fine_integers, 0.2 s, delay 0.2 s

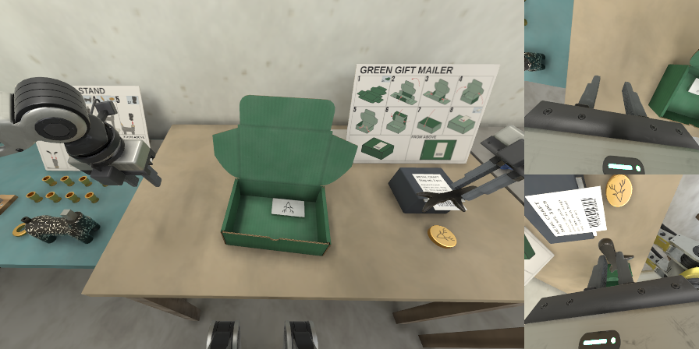R 361 -417 161, -3 43 -90, -99 -11 -2, 18. L 392 258 152, 26 0 -97, -1 -100 0, 40. Base. Head 0 49. Camera 118 0 485, 66 0 -75, 0 -100 0
36100,-41740,16139,-20919,18619,4503,1751,39224,25759,15160,31128,-104,4114,4046,0,0,0,3,8508

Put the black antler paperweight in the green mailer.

34942,-30223,16297,-26582,10912,5354,41,39220,25765,15161,31122,-105,4118,4046,-1,2,0,-6,8504
